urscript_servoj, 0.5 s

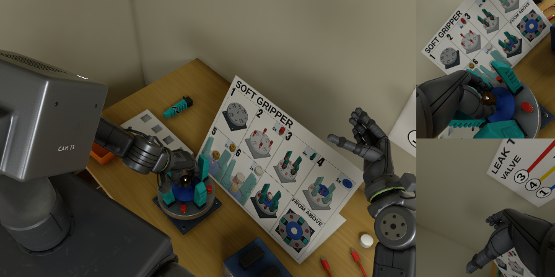R joints 9 54 3 117 107 -31 63, 515 -231 443, 17 97 17, 98 -15 -15, 81, tips 13 -10 103, 18 89 104, 3 90 105, -11 90 102, -24 88 86. L joints 63 44 -99 125 21 -67 76, 419 77 118, 0 0 -100, -94 34 0, 25, tips 13 -20 104, 20 -58 105, 5 -57 105, -9 -34 55, -18 -33 50. Torso joints 916. Base. Camera -19 -284 998, 52 35 -78, 56 -83 0
servoj([0.1542, 0.9369, 0.0528, 2.0346, 1.8609, -0.5381, 1.0921]) # right
rq_move(0) # right
set_thumb([0.013, -0.010, 0.103]) # right
set_index([0.018, 0.089, 0.104]) # right
set_middle([0.003, 0.090, 0.105]) # right
set_ring([-0.011, 0.090, 0.102]) # right
set_little([-0.024, 0.088, 0.086]) # right
servoj([1.0993, 0.7705, -1.7236, 2.1822, 0.3683, -1.1718, 1.3272]) # left
rq_move(177) # left
set_thumb([0.013, -0.020, 0.104]) # left
set_index([0.020, -0.058, 0.105]) # left
set_middle([0.005, -0.057, 0.105]) # left
set_ring([-0.009, -0.034, 0.055]) # left
set_little([-0.018, -0.033, 0.050]) # left
set_torso([0.916])
set_base([0.000, 0.000, 0.0000])

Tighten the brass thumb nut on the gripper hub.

servoj([0.1509, 0.9372, 0.0576, 2.0360, 1.8634, -0.5392, 1.0912]) # right
servoj([1.4862, 0.7803, -2.0913, 1.9994, 1.1159, -0.4479, 0.1915]) # left
rq_move(239) # left
set_thumb([0.015, -0.041, 0.098]) # left
set_index([0.019, -0.048, 0.103]) # left
set_middle([0.005, -0.047, 0.101]) # left
set_ring([-0.009, -0.034, 0.051]) # left
set_little([-0.017, -0.033, 0.047]) # left
set_base([0.000, 0.000, -0.0004])
